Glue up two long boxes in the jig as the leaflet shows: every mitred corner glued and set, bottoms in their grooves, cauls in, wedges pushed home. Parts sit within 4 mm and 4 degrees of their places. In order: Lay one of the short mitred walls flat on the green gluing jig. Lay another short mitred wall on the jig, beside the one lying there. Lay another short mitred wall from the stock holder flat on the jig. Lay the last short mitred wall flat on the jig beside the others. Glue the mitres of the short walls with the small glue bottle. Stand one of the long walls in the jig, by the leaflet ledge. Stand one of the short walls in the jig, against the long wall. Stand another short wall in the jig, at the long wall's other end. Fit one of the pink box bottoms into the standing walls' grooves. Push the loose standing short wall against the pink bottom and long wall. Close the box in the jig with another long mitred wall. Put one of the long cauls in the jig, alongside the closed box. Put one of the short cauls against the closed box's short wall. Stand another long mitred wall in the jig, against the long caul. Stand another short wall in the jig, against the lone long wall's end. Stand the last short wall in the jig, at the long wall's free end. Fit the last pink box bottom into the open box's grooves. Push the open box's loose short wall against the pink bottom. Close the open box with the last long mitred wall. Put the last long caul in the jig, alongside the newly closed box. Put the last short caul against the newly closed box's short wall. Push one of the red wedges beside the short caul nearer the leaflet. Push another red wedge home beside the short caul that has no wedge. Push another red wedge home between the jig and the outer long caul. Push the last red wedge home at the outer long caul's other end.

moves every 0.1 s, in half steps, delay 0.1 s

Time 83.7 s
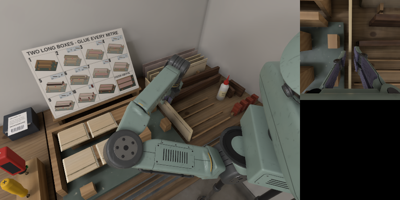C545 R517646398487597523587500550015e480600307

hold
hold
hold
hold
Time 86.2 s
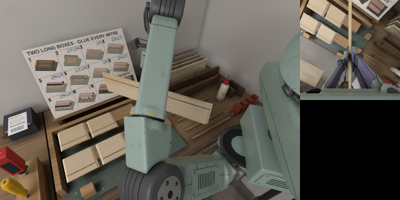C545 R491591354483598507534499594007e501580273

R392528489496438501500
R391526513497440503500e495482532
R394526538498446507500e473490558
R395526555499448509500e461502576
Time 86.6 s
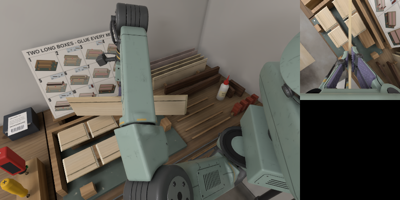C545 R471596354482598498496501600007e500577278

R402526567499454509500e458506590
R409528575498460507500e462508595
R417538578499464509500e467510595
R425552577501468508500
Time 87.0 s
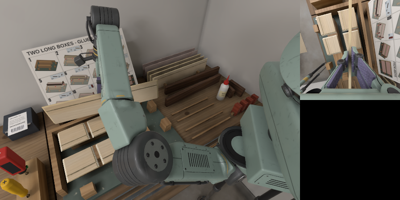C545 R452601367480597490465502594007e492579298

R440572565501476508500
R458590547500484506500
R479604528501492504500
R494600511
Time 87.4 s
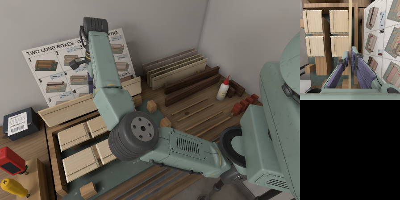C545 R441617378478597486450501587007e486586306

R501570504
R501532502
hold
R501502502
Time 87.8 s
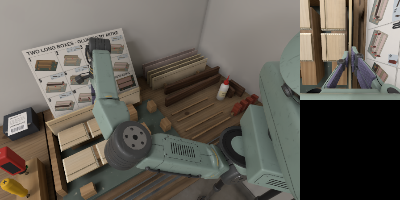C545 R440629379477597487450500587000e484589304

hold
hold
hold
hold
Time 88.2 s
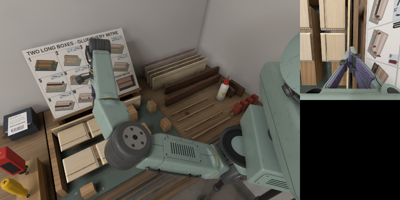C545 R440629379477597487450500587000e484589304

R500508496505500491522
R501518491510500483500
R499522486511500478500
R499522486511500478500
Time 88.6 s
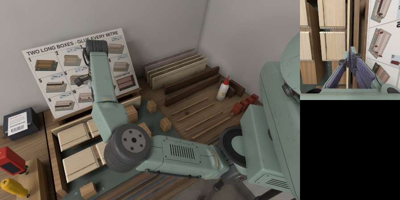C545 R440632378485598492450500587009e483593301

R501522487513500478500
R502522488512500480500
R499522492508500488500
R499522498502500495500
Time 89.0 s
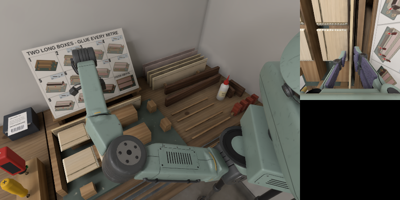C545 R440637375500600500450500587022e481599297

R503522501
R503522501
R500514500
R496506501500500500493
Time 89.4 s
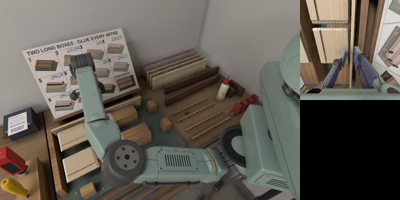C545 R441641375500600500450500587022e480600297

R493500509
R491500516
R490500519
R490502517
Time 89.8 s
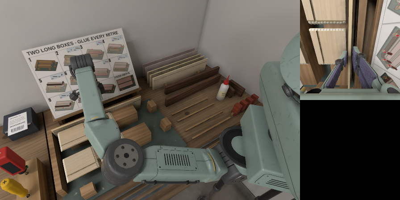C545 R439641377500600500450500587015e480601300

R491504516
R493506514
R496504506
R500502500
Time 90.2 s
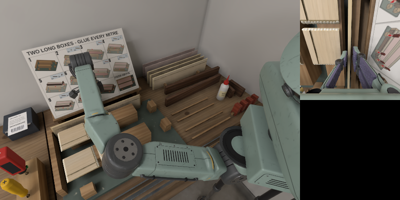C545 R438642380500600500450500587015e479601303

hold
hold
hold
R500500500500500500485
hold
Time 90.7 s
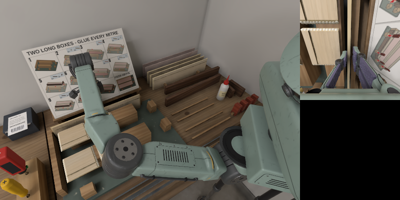C545 R438642380500600500450500587015e479601303

hold
hold
hold
hold
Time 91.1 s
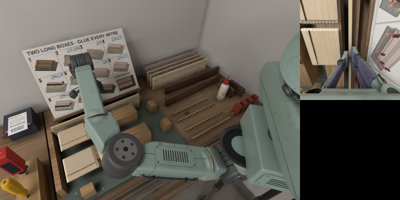C545 R438642380500600500450500587007e479601303

hold
hold
R499498498503500503500
R499498496506500504500
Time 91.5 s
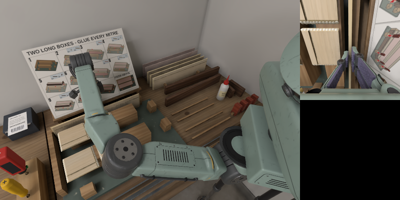C545 R438642380500600500450500587007e479601302

R493500492
R488500492
hold
R495500498
